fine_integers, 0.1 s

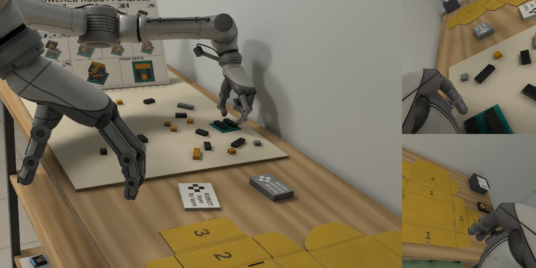R 492 -400 280, 0 0 -100, 100 0 0, 104, tips 9 -10 133, 25 112 135, 7 113 135, -11 113 131. L 723 464 32, -9 -8 -99, -62 79 -1, 32, tips 14 -17 123, 17 -84 125, 7 -47 78, -11 -44 70. Base. Camera 619 -997 598, 2 92 -39, 100 2 8
49238,-39974,28002,-22210,-22215,39,10370,876,-997,13307,2488,11225,13492,650,11268,13534,-1137,11308,13134,72317,46370,3193,9906,-28679,718,3199,1415,-1738,12313,1671,-8390,12470,712,-4725,7848,-1075,-4362,6965,0,0,0

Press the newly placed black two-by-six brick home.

49258,-39971,27982,-22212,-22217,23,10370,876,-993,13308,2491,11222,13493,654,11266,13535,-1140,11305,13136,72258,46484,3371,9786,-29008,859,2504,1566,-2347,12215,1720,-7729,12363,713,-4698,7983,-1074,-4358,7100,-16,-6,-2
